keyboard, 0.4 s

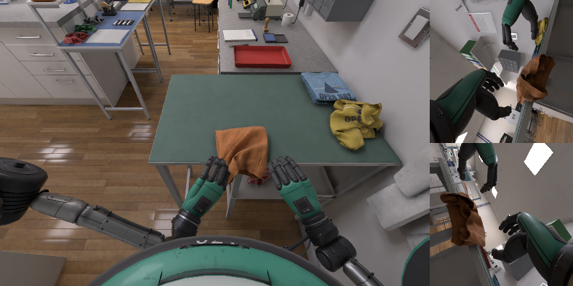R 186 456 237, -5 33 94, -62 -75 23, 50, tips 15 14 124, 21 79 125, 4 80 125, -12 79 122, -27 81 110. L -3 455 235, 6 35 94, -69 69 -22, 52, tips 15 -13 125, 21 -80 125, 4 -80 125, -12 -80 121, -28 -82 109. Base. Head 0 52. Camera 1416, 0 80 60, 100 0 0

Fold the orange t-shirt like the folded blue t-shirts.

R> x1 L> a36 r13 w8 k11 e3 j5
